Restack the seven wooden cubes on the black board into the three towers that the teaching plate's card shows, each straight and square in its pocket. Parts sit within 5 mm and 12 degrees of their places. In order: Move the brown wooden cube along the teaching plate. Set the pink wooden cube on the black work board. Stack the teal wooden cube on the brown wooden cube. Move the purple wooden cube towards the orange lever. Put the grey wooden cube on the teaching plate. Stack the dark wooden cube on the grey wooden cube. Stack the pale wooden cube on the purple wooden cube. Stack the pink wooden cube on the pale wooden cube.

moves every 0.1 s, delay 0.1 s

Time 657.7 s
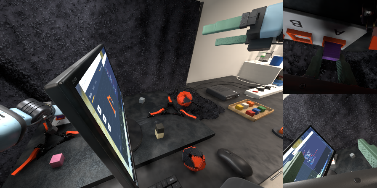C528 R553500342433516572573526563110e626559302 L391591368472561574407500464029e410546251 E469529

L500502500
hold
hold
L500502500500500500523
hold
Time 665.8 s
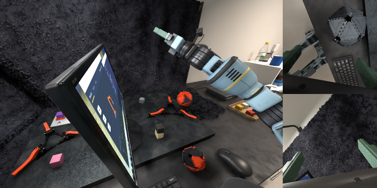C528 R524500399434462565556533576110e612553316 L438565249509600498515501599110e378526199 E469529

R478533502504492489500
R480536501503491487500
R483537501502491486500e496491503
R487538500501492487500
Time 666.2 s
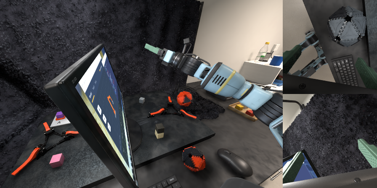C528 R513514400420471553550518585110e609550318 L438565249509600498515501599110e378526199 E469529

R489541499499492487500
R493539499499492486500
R496536499499493486500
R498534499498494488500
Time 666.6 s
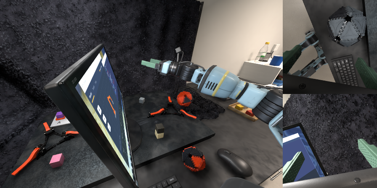C528 R508532400410488542542508591110e608548319 L438565249509600498515501599110e378526199 E469529

R500532499497495489500
R502529499498496489500
R503525499498497491500
R503520500498498493500
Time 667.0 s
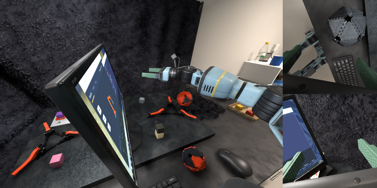C528 R508546400407506535535504593110e607547319 L438565249509600498515501599110e378526199 E469529

R503516500498498494500
R502511499499498495500
R502506500499499497500
R501503500
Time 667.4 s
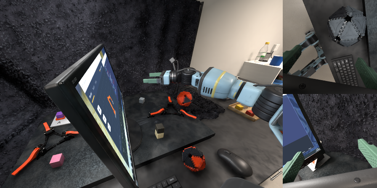C528 R509553399406515532533503594110e606546320 L438565249509600498515501599110e378526199 E469529

hold
hold
R500499500
hold
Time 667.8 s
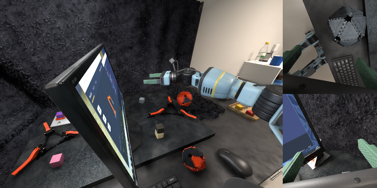C528 R510554399407517532533504594110e606546320 L438565249509600498515501599110e378526199 E469529

hold
R496512505499502496460
R491525510497504492460
R487534511495504489460
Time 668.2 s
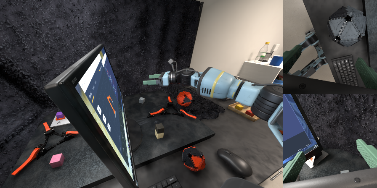C528 R508558401408521533535504594097e605546320 L438565249509600498515501599110e378526199 E469529

R488539512493504486468e478489510
R491538511493503484500e475485510
R494534509494502483500
R496526506495500483500
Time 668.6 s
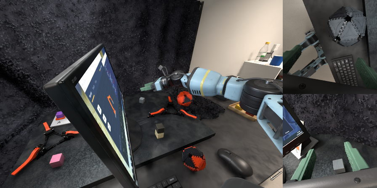C528 R504574406417543534540504592058e596542324 L438565249509600498515501599110e378526199 E469529

R498518504495498483500
R501511503496496483500
R503508502497495484500
R502504501498497490500
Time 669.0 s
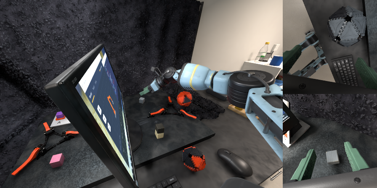C528 R503581408429565528537501593058e585536327 L438565249509600498515501599110e378526199 E469529

hold
hold
hold
R498507499500501499500
R497515498500502499500
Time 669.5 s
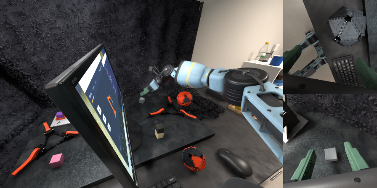C528 R504582408432569526535500594058e581535328 L438565249509600498515501599110e378526199 E469529

R496520498499502500500
R496520499499502501500
R496518500
R497514501
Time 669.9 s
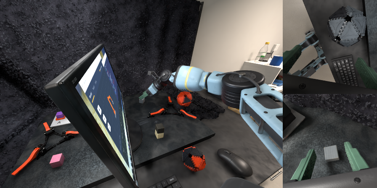C528 R502589407434570527538500592058e580538329 L438565249509600498515501599110e378526199 E469529

R498510501
R499506500
R499504500
hold
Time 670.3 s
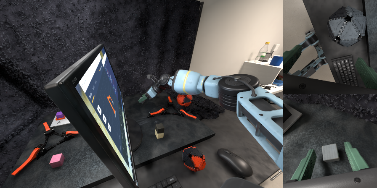C528 R501594407433569527538500592058e579540329 L438565249509600498515501599110e378526199 E469529

hold
R500500500500500499464
hold
hold
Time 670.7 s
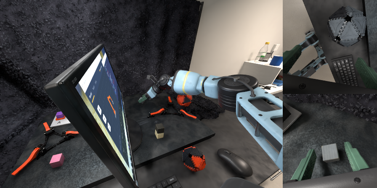C528 R501595407434570527538500592053e578541329 L438565249509600498515501599110e378526199 E469529

hold
hold
hold
R500500500500500500492
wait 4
R501493499500500501500
R503486496501500502500
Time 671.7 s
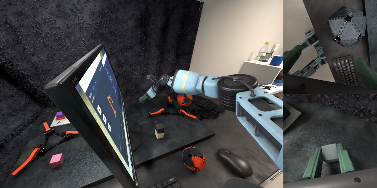C528 R501595407434570527538500592029e578540329 L438565249509600498515501599110e378526199 E469529

R508482489502499505500
R514482481503497508500e537492490
R520482473504495511500
R524482466504495513500
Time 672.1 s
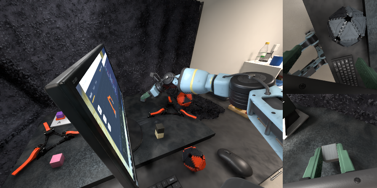C528 R504588403429564528537500593029e589537326 L438565249509600498515501599110e378526199 E469529

R528483463504495514500
R529484461504495514500
R531486460504495512500
R531487460503495510500
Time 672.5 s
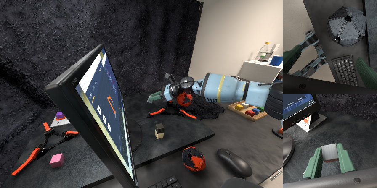C528 R516581387416547527530500595029e613542315 L438565249509600498515501599110e378526199 E469529

R532488461502496508500
R532490461501497506500
R532491460
R532491459500499501500
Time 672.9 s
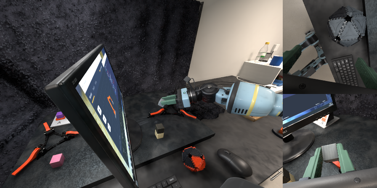C528 R530575370409535524525500597029e630547299 L438565249509600498515501599110e378526199 E469529

R531491459e525511453
R530491459499500499500e522512453
R529490459498500496500e519508453
R529489459498500494500e515504454
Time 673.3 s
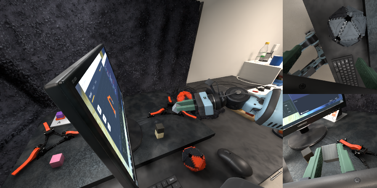C528 R544571352409535524525500597029e642551278 L438565249509600498515501599110e378526199 E469529

R529488459497500492500e512502455
R529486459497500490500
R529485460497499488500
R528484460496499487500
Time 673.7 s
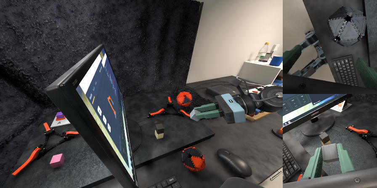C528 R556566334414546524526500596029e647553258 L438565249509600498515501599110e378526199 E469529

R527484461495499486500e501495471
R525484464495499485500e500495479
R521486471496499487500
R516489478497499490500
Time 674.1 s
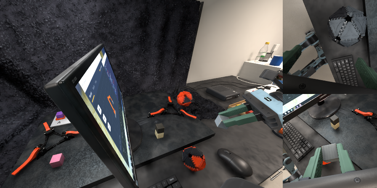C528 R568558316425563520525500597029e648550244 L438565249509600498515501599110e378526199 E469529

R510494488
R504498496499500498500 L500500500
hold
hold
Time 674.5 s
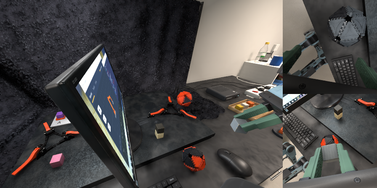C528 R573556310431571518525500597029e648548241 L438565249509600498515501599110e378526199 E469529

R500500501
B498502501
B493507504
B488512506
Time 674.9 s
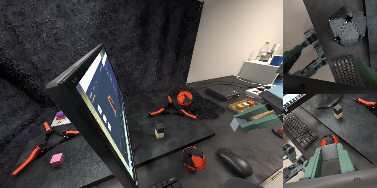C529 R573556310432571518525500597029e648548241 L438565249509600498515501599110e378525199 E469529

B483516509
B479520511
B475524513
B472528515
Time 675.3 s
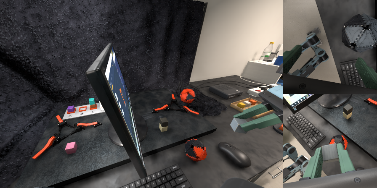C529 R573556310432571518525500597029e649548242 L438565249509600498515501599110e378526201 E469529

B469530516
B466532517
B464534519
B463536520
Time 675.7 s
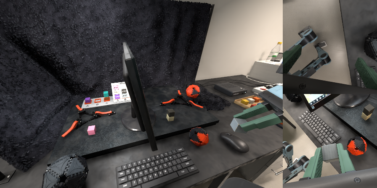C529 R573556310432571518525500597029e649548243 L438565249509600498515501599110e378526203 E469529

B462536520
B462536519
B463535519
B465534518
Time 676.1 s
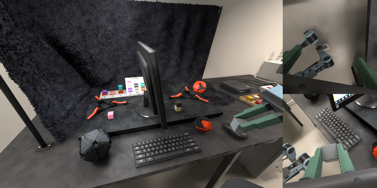C528 R573556310432571518525500597029e649548243 L438565249509600498515501599110e378526203 E469529

B467532518
B469529516
B472526515
B476523513
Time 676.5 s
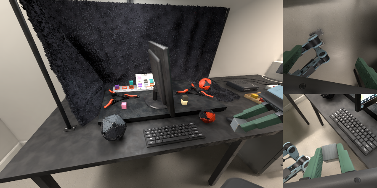C528 R573556310432571518525500597029e649548243 L438565249509600498515501599110e378526202 E469529

B480520510
B484515508
B489511506
B494506503
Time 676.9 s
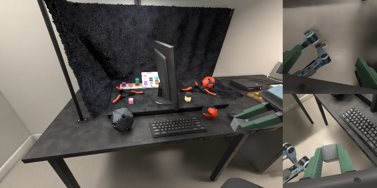C528 R573556311432571518525500597029e649548242 L438565249509600498515500599110e378526201 E469529

hold
hold
hold
hold
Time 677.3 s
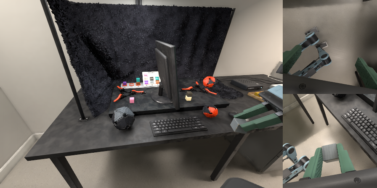C529 R573556310432571518525500597029e648548241 L438565249509600498515501599110e378526199 E469529

hold
L495499497499505503500
L491497494498510507500
L490496494498511509500
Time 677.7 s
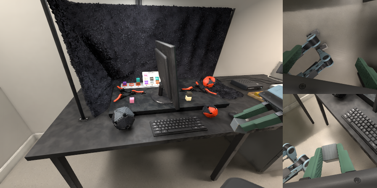C528 R573556310432571518525500597029e648548241 L437564248505600497520502598110e378525199 E469529

L489496494497511509500
L489496494497512508500
L489496494498512508500
L489496494498511508500
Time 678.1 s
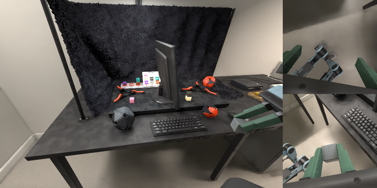C528 R573556310432571518525500597029e648548241 L432563245491599493537510593110e379524201 E469529

L490497494497510508500
L494498496498506505500
hold
hold
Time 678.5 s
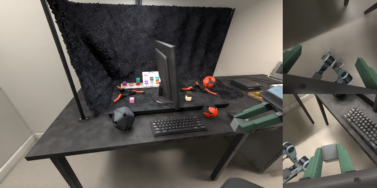C528 R573556310432571518525500597029e648548241 L429562243481598492546516587110e379523201 E469529

L500500500500500500500
B501500500
B505503503
B513508509
L498501501 B522514515
B530520520
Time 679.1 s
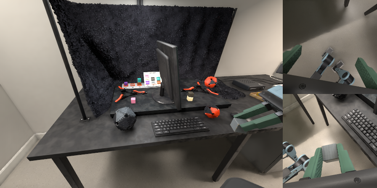C528 R573556311431570518525500597029e647548242 L428561243481598492546516587110e378523201 E469529

B537525525
B543529529
B548532533
B552535536
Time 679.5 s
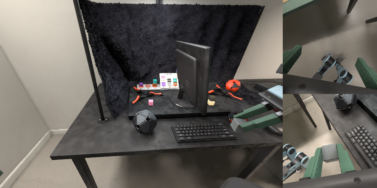C528 R573556311431571518525500597029e648548241 L428561244481598492546516587110e379523201 E469529

B554537537
B555537537
B554536537
B551535535
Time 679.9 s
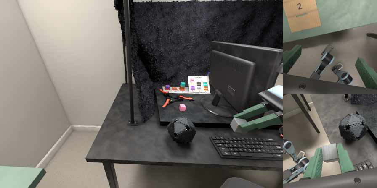C528 R573556310432571518525500597029e648548241 L429562244481598492546516587110e379523201 E469529

B547532532
B543529529
B537524525
B529519520
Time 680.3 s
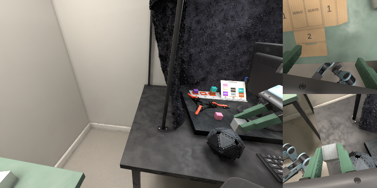C529 R573556310432571518525500597029e649548241 L429562244482598492546516587110e379523201 E469529

B521514515
B512508509
hold
hold
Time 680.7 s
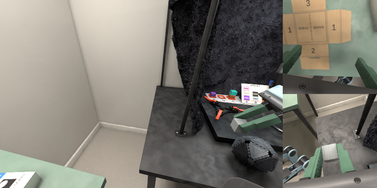C529 R573556310432571518525500597029e649548241 L429562244482598492546516587110e380522201 E469529

hold
hold
hold
hold
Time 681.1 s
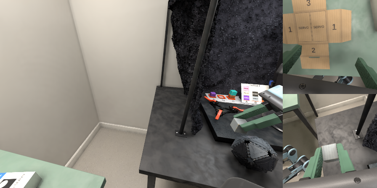C528 R573556310432571518525500597029e648548241 L429562244481598492546516587110e379523201 E469529

hold
E496500
E476499
E445498
E412497
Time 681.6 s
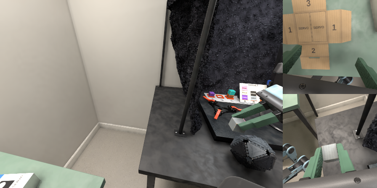C528 R571556312431571516522500597029e648548245 L428562242482598491544516588110e380523198 E468529

E391496
E388495
E405496
E437497
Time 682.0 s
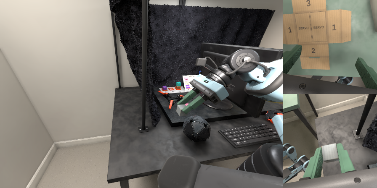C528 R531556333431571487481500598029e629548303 L430562210487598485504516599110e403523151 E444528

hold
hold
hold
hold
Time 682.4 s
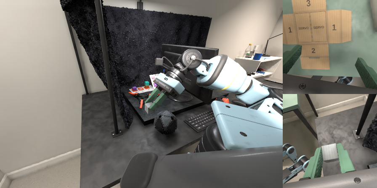C527 R508556337435571472460500592029e610548328 L435562195490598482483516597110e422523131 E431527

hold
hold
R496506510500508501500
R492513521500515501500
R491515525499518502500
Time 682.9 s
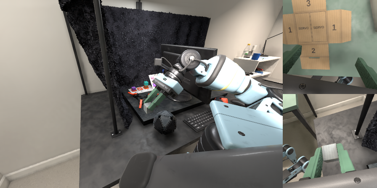C527 R507557338434570475464500593029e610548328 L436562195490598482482516597110e423523131 E431527

R490515527500519502500
R491515527500519503500
R492515528500519503500e502495496
R492514529500519503500e501494499
